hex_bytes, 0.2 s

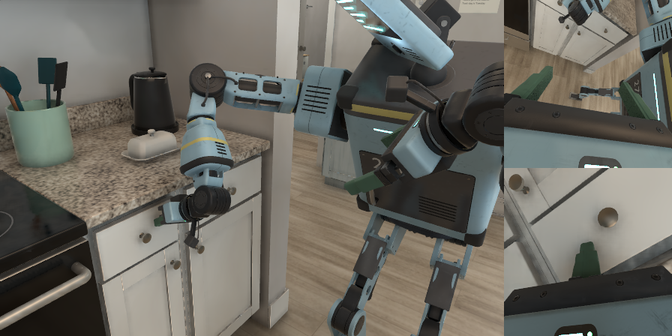R -248 534 895, -74 53 41, -63 -34 -70, 0. L 190 217 544, -40 61 69, 63 -37 69, 110. Camera 1328, 0 39 92, 100 -1 0

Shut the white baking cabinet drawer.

7E6807837800800800FFF800800800800800800000
